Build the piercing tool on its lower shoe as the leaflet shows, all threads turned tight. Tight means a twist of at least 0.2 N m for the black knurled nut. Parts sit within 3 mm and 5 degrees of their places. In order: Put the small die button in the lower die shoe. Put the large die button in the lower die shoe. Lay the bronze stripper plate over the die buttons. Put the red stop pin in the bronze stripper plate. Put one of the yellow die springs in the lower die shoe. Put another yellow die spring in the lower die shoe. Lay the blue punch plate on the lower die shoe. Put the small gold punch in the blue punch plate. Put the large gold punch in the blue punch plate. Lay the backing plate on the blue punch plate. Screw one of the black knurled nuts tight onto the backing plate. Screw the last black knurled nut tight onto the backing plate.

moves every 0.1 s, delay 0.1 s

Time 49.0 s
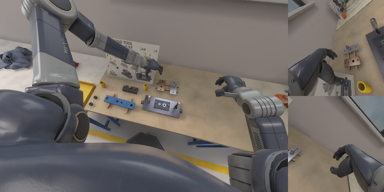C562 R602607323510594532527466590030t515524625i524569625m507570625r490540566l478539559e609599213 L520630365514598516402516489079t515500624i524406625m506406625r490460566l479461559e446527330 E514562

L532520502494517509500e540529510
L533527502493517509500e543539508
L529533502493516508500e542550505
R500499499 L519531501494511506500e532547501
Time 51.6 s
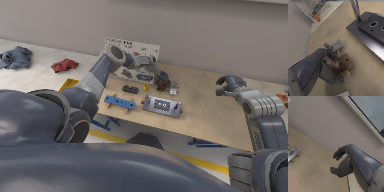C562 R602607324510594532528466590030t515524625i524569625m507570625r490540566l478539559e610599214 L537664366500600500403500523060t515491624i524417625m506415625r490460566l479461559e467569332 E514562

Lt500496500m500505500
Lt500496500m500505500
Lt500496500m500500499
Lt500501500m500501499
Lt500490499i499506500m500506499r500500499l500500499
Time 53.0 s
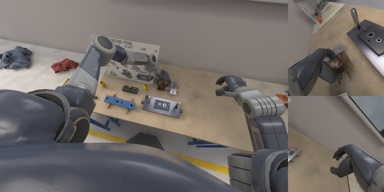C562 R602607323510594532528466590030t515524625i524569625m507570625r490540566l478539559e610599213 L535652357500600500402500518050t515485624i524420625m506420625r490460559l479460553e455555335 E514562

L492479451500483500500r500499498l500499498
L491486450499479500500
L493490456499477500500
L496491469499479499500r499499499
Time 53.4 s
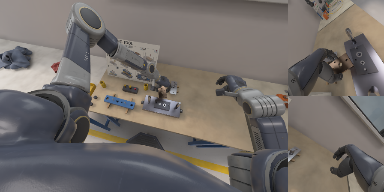C562 R602607324510594532528466590030t515524625i524569625m507570625r490540566l478539559e610599214 L532646338500600500401500488050t515485624i524420625m506420625r490459557l478459551e458534332 E514562

L498493483500486499500e509489496
L497497491500491500500
L495498492500492501500r500498499
L496497490499493501500
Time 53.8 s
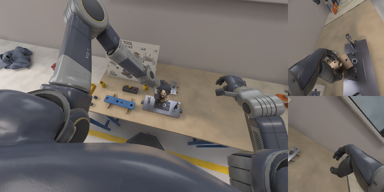C562 R602607324510594532528466590030t515524625i524569625m507570625r490540566l478539559e610599214 L531645332500600500404500471050t516485624i524420625m506420625r490458556l478459551e460531331 E514562

L498496492500493500500
L498496491500493500500e500502500
L498495487500489500500e501502500
L497494483500482500500e507502499
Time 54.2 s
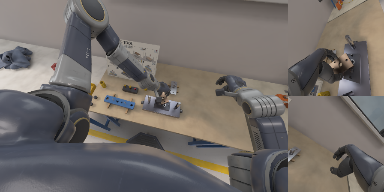C562 R602607324510594532528466590030t515524625i524569625m507570625r490540566l478539559e610599214 L531644328500600500409499459050t515485624i524419625m506420625r490457556l478459551e460531331 E514562

L497492480500477500500e508506500
L498491480500476500500e504515503
L499489481500476500500e501522505
L500487485500476500500e502526504
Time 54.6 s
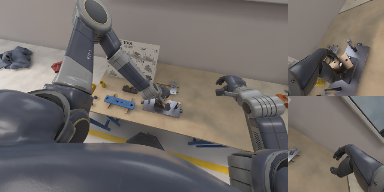C562 R602607324510594532528466590030t515524625i524569625m507570625r490540566l478539559e610599214 L530641320500600499429500430050t516485624i524419625m506420625r490457556l478459551e461537333 E514562

L502489493500476501500e508523502
L506495500500477501500e516517500
L506504504501477500500e522516498
L504514502501477500500e522521498
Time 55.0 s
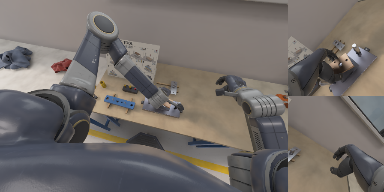C562 R602607324510594532528466590030t515524625i524569625m507570625r490540566l478539559e610599214 L533639319499600499458499409050t516485624i524419625m506420625r490457556l478459551e468546333 E514562

L501518500500482500500e517525497
L499518500500490500500e512518497
L498514500500495500500
L499508500
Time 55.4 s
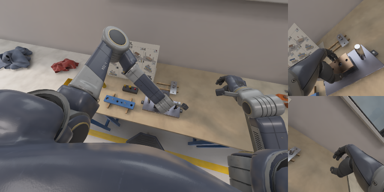C562 R602607324510594532528466590030t515524625i524569625m507570625r490540566l478539559e610599214 L533647320499600499476499403050t516485624i524419625m506420625r490457556l478459551e473554332 E514562

L499503499
hold
hold
hold
L499499499
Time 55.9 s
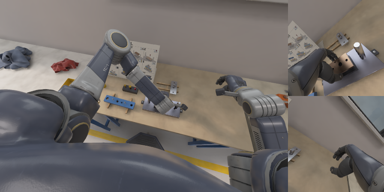C562 R602607324510594532528466590030t515524625i524569625m507570625r490540566l478539559e610599214 L533649320499600499476499403050t516485624i524419625m506420625r490457556l478459551e473555332 E514562

L500501499501501500500
L500502499
L499502499
L499503499500501500500
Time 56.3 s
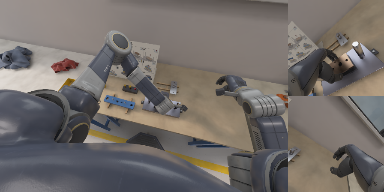C562 R602607324510594532528466590030t515524625i524569625m507570625r490540566l478539559e610599214 L533650320499600500475500403050t516485624i524419625m506420625r490457556l478459551e474556332 E514562

L499503499
L499503499
L499503499t501471493m500516496
L499503499
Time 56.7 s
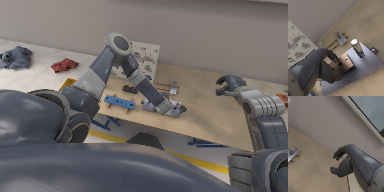C562 R602607324510594532528466590030t515524625i524569625m507570625r490540566l478539559e610599214 L533653319499600500475499403050t515485624i524420625m506420625r490457556l478459551e474558332 E514562

L499503499
hold
L499499499
hold
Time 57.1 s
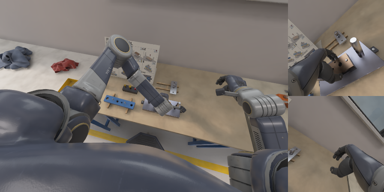C562 R602607324510594532528466590030t515524625i524569625m507570625r490540566l478539559e610599214 L533654319499600500475499403050t515485624i524420625m506420625r490457556l478459551e474559331 E514562

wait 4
L500499499
hold
L499498499
hold
Lt501473494m500515496
L499500499t500487498i499507499m500507498e503497499
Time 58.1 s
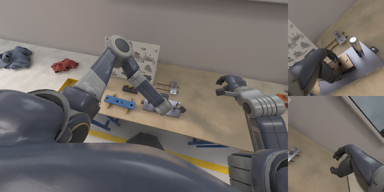C562 R602607324510594532528466590030t515524625i524569625m507570625r490540566l478539559e610599214 L533654319499600500475499403050t515485624i524420625m506420625r490457556l478459551e475559331 E514562

Lt500501500i500499500m500500501e503497499
Lt500501500i500498500m500498500
Lt500502500i500497500m500497500
L499500499t500503500i500496500m500496500
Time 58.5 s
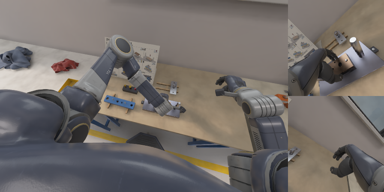C562 R602607324510594532528466590030t515524625i524569625m507570625r490540566l478539559e610599214 L534655320499600500475500403055t515487624i524417625m506417625r490457556l478459551e475559331 E514562

Lt500510500i500492500m500492500r500502502l500501501
Lt500508500i500494500m500495500r500501504l500501503
Lt500505500i500498500r500502507l501503504
Ll501501505
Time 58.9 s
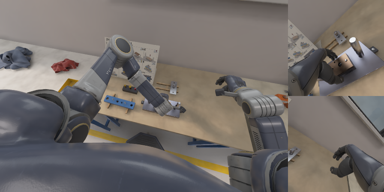C562 R602607324510594532528466590030t515524625i524569625m507570625r490540566l478539559e610599214 L534655320499600500474499403070t515495625i524411625m506411626r490458560l478460554e475559331 E514562

Lt500499500r500500504
R499499499 Lt500499500i500501500m500501500r500501504l500500503
L498490500501500499500t500491500i500509500m500509500l500500503
L496474502503500498500t500489500i500512500m500512500
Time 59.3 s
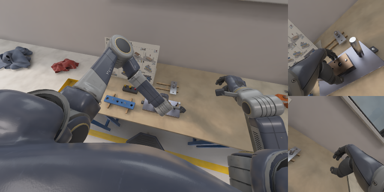C562 R602607324510594532528466590030t515524625i524569625m507570625r490540566l478539559e610599214 L533654320500600500474500403065t515493625i524414625m506413626r490460565l479461558e475558332 E514562

L490465512507500495500t500489500i500512500m500512500e484478506
L482465527511499492500t500490500i500511500m500511500e475476506
L475473540513499490500t500491500i500505500m500506500e462483507
L471482548513500490500t500497500i500504500m500505500e445498507
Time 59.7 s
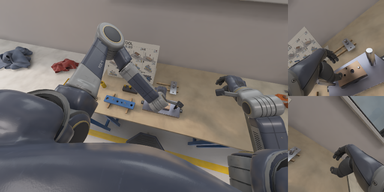C562 R602607324510594532528466590030t515524625i524569625m507570625r490540566l478539559e609599214 L527640331510598515476517404037t515480625i524428625m506428626r490460566l479461559e463549335 E514562

L466488550510500492500t500497500i500502500e434506503
L461491548506500495500t500497499i500503500m500503499e431506496
L454490540502499499500t501490498i500506499m500505498r500499498l500500498e435493490
L447489528496499503500t500499500i500501500m500499500r500499500l501500500e442476484
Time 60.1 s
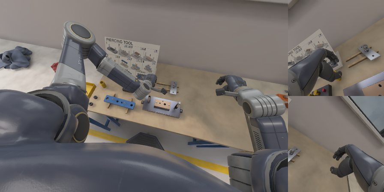C562 R602607324510594532528466590030t515524625i524569625m507570625r490540566l478539559e610599214 L512635352517596524478527406028t515475624i524432625m506432625r490460566l478461559e435549333 E514562

L443491514491500506500i500498500e448469479
L442495501488500509500m500497501r500500501l500500501e456468476
L451506495487499509500e470479481
L466520495489499508500e480502490
